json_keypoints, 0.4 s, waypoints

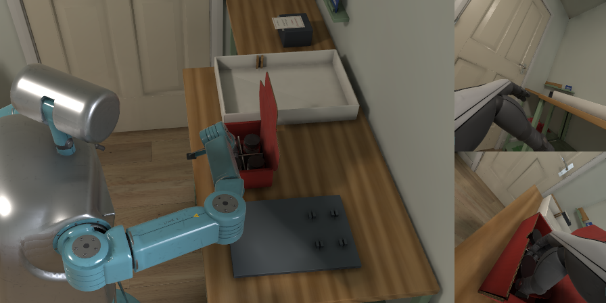R 553 118 842, 22 -17 -96, 42 91 -7, 46, tips 14 14 124, 21 75 125, 4 74 125. L 229 480 748, 95 -25 -21, -32 -85 -41, 96, tips 15 12 123, 21 -106 124, 4 -106 125. Base. Camera 139 -880 2049, 25 63 -73, 93 -36 1
{"right": {"points": [526.6, 138.3, 957.6, 539.6, 87.8, 844.6, 567.2, 147.3, 840.3], "thumb": [14.0, 13.9, 124.4], "index": [20.9, 74.9, 125.0], "middle": [3.9, 74.2, 125.2]}, "left": {"points": [115.1, 510.1, 772.7, 210.3, 430.8, 723.7, 246.9, 529.8, 771.9], "thumb": [15.1, 11.9, 123.1], "index": [21.2, -105.6, 124.3], "middle": [4.1, -106.1, 125.3]}, "base": [0.0, 0.0, 0.000]}

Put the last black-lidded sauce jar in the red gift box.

{"right": {"points": [526.7, 138.2, 957.0, 539.0, 86.3, 844.1, 567.9, 148.7, 839.6], "thumb": [13.9, 12.6, 124.4], "index": [21.1, 77.0, 125.2], "middle": [4.1, 75.3, 125.1]}, "left": {"points": [114.9, 510.1, 772.6, 210.1, 430.7, 723.7, 246.7, 529.7, 771.8]}, "base": [-0.1, 0.0, 0.000]}
